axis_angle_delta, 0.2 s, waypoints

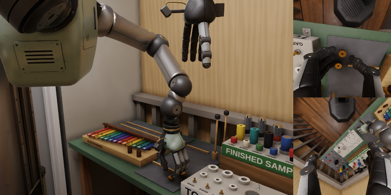R 410 -33 466, 0 0 -100, 0 100 0, 126, tips 0 -75 145, 23 74 147, 0 74 147, -23 74 147. L 364 165 49, -1 0 -100, -69 72 0, 34, tips 0 27 145, 23 -25 147, 0 -25 146, -23 -25 147. Base. Camera 251 -706 531, 3 97 -24, 100 -4 -3

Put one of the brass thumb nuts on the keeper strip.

right position: 0.0 0.0 0.0; rotation: 0.56 -0.83 0.00 0.1
left position: 0.0 0.1 -0.4; gripper: 3.4; thumb: 0.0 0.1 0.0; index: 0.0 0.0 0.0; middle: 0.0 0.1 0.0; ring: 0.0 0.0 0.0
base: 0.0 0.0 0.0
